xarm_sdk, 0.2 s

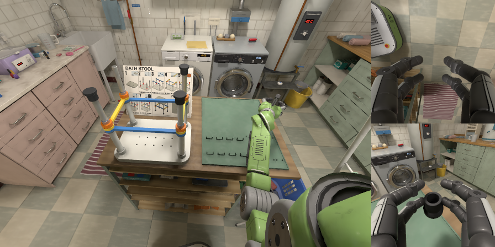R 607 -605 179, 61 -75 -24, -78 -63 -1, 26, tips 18 -21 147, 18 21 146, -18 21 146, -18 -22 147. L 162 584 20, 0 0 -100, 26 97 0, 34, tips 18 25 146, 18 -25 146, -18 -25 147, -18 25 147. Base. Head -13 46. Camera 111 -19 674, 68 -16 -72, -23 -97 0
right.set_servo_cartesian([606.7, -605.2, 179.0, -177.4, -76.0, -53.4])
right.set_gripper_position(173)
right.move_thumb(18.2, -21.0, 146.8)
right.move_index(18.4, 20.6, 146.4)
right.move_middle(-18.4, 21.4, 146.4)
right.move_ring(-18.4, -22.1, 147.0)
left.set_servo_cartesian([162.3, 584.4, 20.0, 179.9, -0.3, 165.1])
left.set_gripper_position(231)
left.move_thumb(18.2, 25.1, 146.5)
left.move_index(18.4, -25.2, 146.4)
left.move_middle(-18.4, -25.0, 146.5)
left.move_ring(-18.4, 25.0, 146.5)
base.move(0.0, 0.0, 0.0)
head.move(-13.5, 45.8)

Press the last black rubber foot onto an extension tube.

right.set_servo_cartesian([593.2, -597.3, 236.7, -175.1, -76.0, -56.7])
right.set_gripper_position(176)
right.move_thumb(18.6, -21.1, 146.8)
right.move_index(18.4, 20.8, 146.4)
right.move_middle(-18.4, 16.9, 145.1)
right.move_ring(-18.4, -16.1, 145.0)
left.set_servo_cartesian([162.4, 584.3, 20.0, 180.0, -0.3, 165.1])
left.set_gripper_position(233)
left.move_thumb(18.2, 25.3, 146.5)
left.move_index(18.4, -25.5, 146.5)
left.move_middle(-18.4, -24.7, 146.6)
left.move_ring(-18.4, 24.6, 146.6)
